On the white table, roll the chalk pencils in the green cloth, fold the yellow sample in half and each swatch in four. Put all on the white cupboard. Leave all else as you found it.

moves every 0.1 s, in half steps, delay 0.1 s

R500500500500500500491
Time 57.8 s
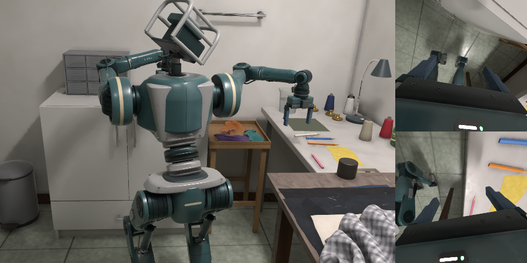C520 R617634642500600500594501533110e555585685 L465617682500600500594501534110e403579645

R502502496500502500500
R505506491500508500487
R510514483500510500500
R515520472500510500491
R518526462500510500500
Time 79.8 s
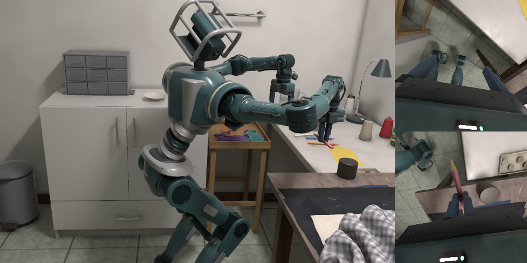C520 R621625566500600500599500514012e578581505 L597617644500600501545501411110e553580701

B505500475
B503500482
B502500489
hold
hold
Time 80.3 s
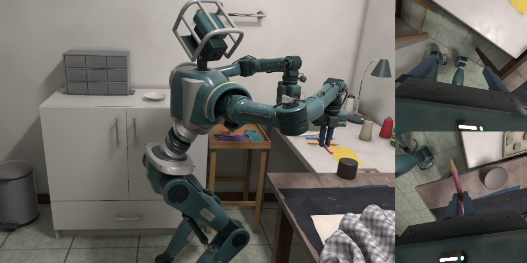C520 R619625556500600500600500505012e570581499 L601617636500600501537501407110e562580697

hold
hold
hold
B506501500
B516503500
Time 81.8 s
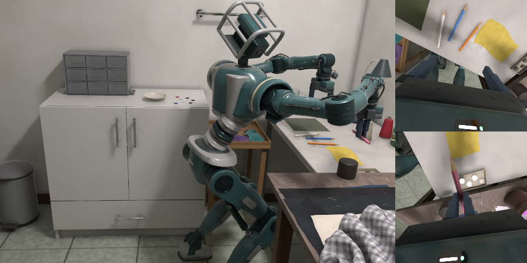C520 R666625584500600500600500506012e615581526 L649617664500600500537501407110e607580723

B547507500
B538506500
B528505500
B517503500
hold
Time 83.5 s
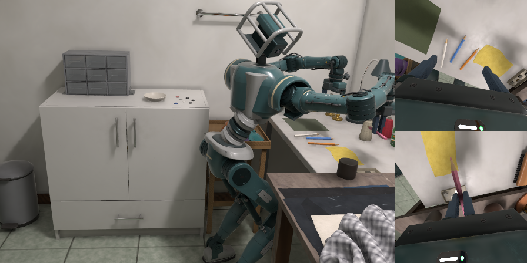C520 R686625596500600500600500506012e637581539 L666621677500600501535501406103e628581740

L472550517
L470554518498504500481
L468558520
L468560520500502500491
L468558520500504500500
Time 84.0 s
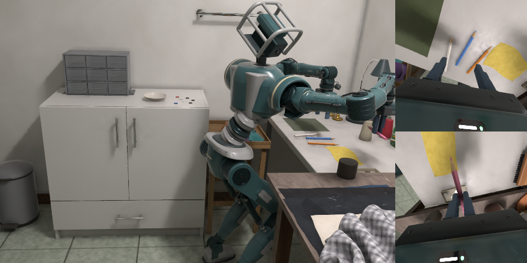C520 R686625596500600500600500506012e637581539 L658636682500600500532500405066e625589748

L470556518500504502491
L472552517500504502500
L474548517500504500491
L478542515
L481534510500502500491
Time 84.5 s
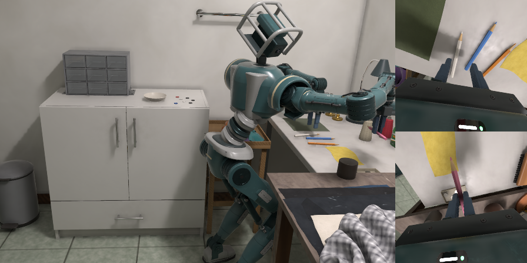C520 R686625596500600500600500506012e637581539 L650651687500600500529500404041e621597755

L487524508500504500500
L493514505
L496506502
hold
hold
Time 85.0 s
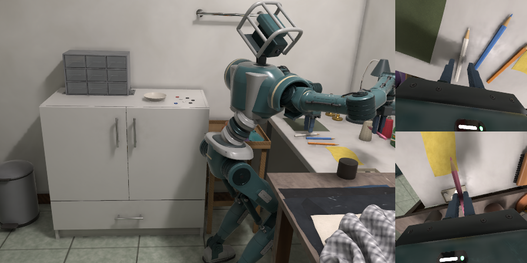C520 R686625596500600500600500506012e637581539 L647657689500600500527500404032e619600758

L500504500
L500508500500500500497
L500512500
L500516500
L500518502
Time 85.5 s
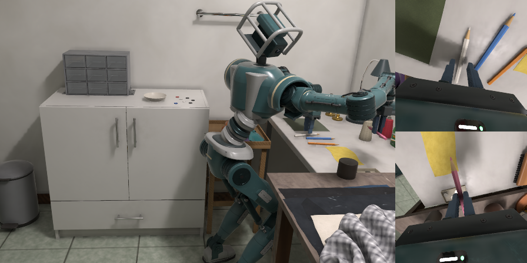C520 R686625596500600500600500506012e637581539 L647659689500600500527500404029e619601758

L500520502
L500520500
L500518500500500500497
L500512500
L500508500
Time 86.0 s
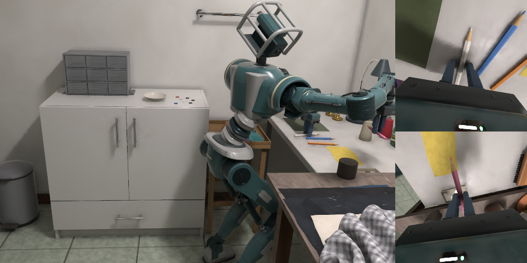C520 R686625596500600500600500506012e637581539 L647664689500600500527500404026e618603758

hold
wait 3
L500508500498500500496
hold
hold
L500508498498500500496
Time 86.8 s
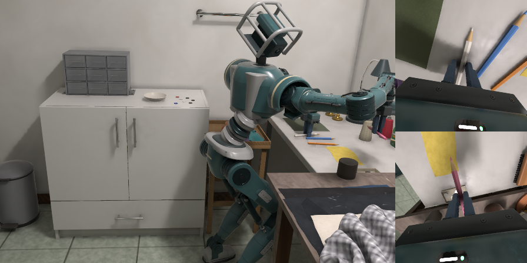C520 R685625596500600500600500506012e637581539 L647664689500600501527501404023e618604758

hold
L502508496498500500496
hold
L500508498498502500496
hold
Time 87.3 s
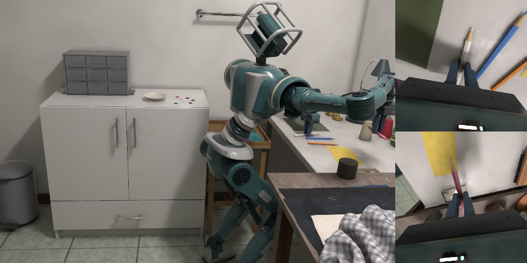C520 R685625596500600500600500506012e637581539 L647664690500600501527501404013e618604758

L500508498498500500497
hold
L502508496498500500497
L502508496498500500497
L502508496498500500497
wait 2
L500496498
L500486500
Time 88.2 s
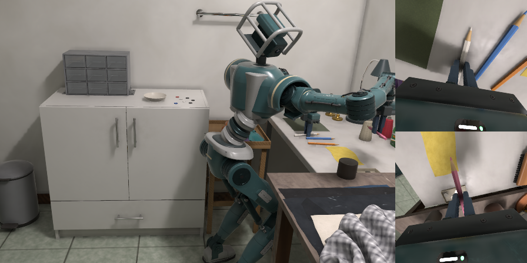C520 R685625596500600500600500506012e637581539 L647664689500600501526501404012e618604758

L501470506500500500497
L499460508
L499464510
L499474510498498500500
L500486514500484500500
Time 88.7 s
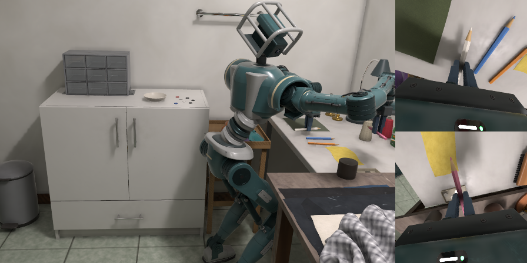C520 R686625596500600500600500506012e637581539 L647656691500600500526500404012e618600759

L502494520500470500500
L505500526500466500500
L506502532500464500500
L506500537500464500500
L507500541500464500500
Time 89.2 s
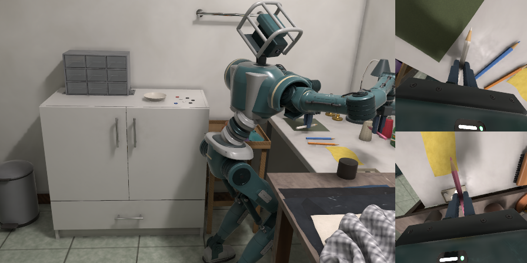C520 R686625596500600500600500506012e637581539 L648655698500600500553500415012e614599764

L510500547500464500500
L512500551500464500500
L512502553500464500500
L512502553500464500500
L510500553502464500500
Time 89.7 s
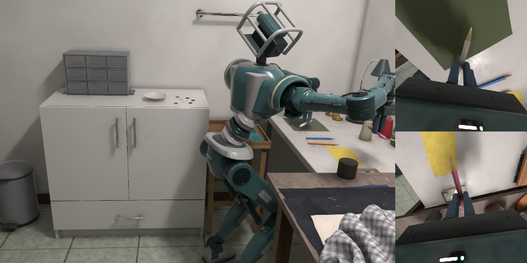C520 R686625596500600500600500506012e637581539 L650655712500600500578500438012e607599771

L510500553502466500500
L512500551500466500500
L512500547500464500500
L509500545500464500500
L509500541500464500500
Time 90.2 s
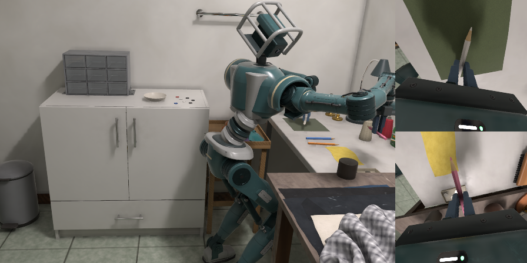C520 R686625596500600500600500506012e637581539 L653655725500600500595500468012e600599776

L508500535500464500500e485492510
L506500530500464500500
L505500524500464500500
L504502516500468500500
L501506510500480500500
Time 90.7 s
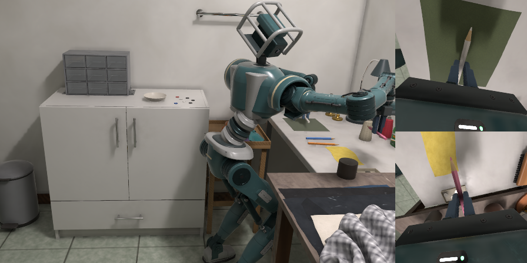C520 R686625596500600500600500506012e637581539 L655655734500600500600500502012e596598779

L499510506
L498518504
L498524502
L500526502
L500526502
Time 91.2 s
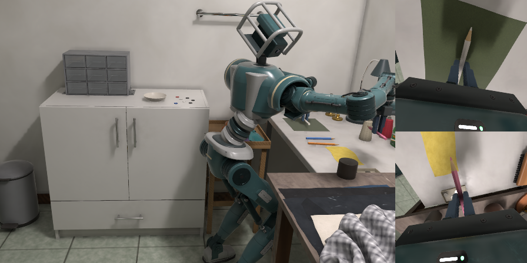C520 R686625596500600500600500506012e637581539 L655659735500600500600500508012e595600779

L500522502
L500514502
L500506500
hold
hold
